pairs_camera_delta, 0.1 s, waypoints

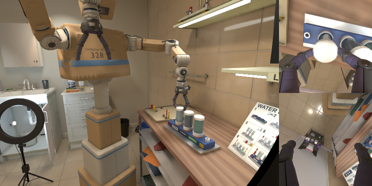R -191 -155 644, 2 98 22, 70 -17 69, 126, tips 0 -74 146, 0 74 147. L 272 97 999, 2 98 22, 59 17 -79, 49, tips 0 33 146, 0 -33 147. Base. Camera 1286, -2 -98 -22

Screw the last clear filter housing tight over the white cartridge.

R: position x=+0 y=+0 z=+0 rotation rx=+0.0 ry=+0.0 rz=-0.1 index index_x=+0 index_y=+0 index_z=+0 | L: position x=+0 y=+0 z=+0 rotation rx=+0.3 ry=+16.2 rz=+3.7 grip=-15 thumb thumb_x=+0 thumb_y=-15 thumb_z=-3 index index_x=+0 index_y=+20 index_z=-5 | base forward=-1 left=+0 turn_left=+0.0
